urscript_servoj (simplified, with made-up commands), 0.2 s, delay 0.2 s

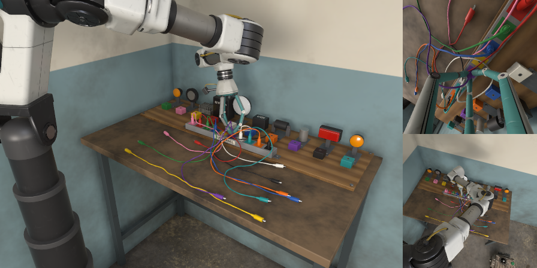R joints 57 54 -78 82 71 -89 57, 508 -473 59, -24 -16 -96, 86 -48 -13, 6, tips 0 -9 198, 10 6 198, -7 3 197. Torso joints 496. Base. Camera -589 -516 608, 88 13 -46, 14 -99 -1
servoj([0.9968, 0.9511, -1.3665, 1.4357, 1.2395, -1.5520, 0.9966])
rq_move(246)
set_thumb([0.000, -0.009, 0.198])
set_index([0.010, 0.006, 0.198])
set_middle([-0.007, 0.003, 0.197])
set_torso([0.496])
set_base([0.000, 0.000, 0.0000])

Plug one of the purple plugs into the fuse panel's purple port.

servoj([0.9977, 0.9548, -1.3607, 1.4415, 1.2438, -1.5517, 1.0048])
rq_move(242)
set_thumb([0.000, -0.010, 0.198])
set_index([0.011, 0.006, 0.198])
set_middle([-0.009, 0.003, 0.197])
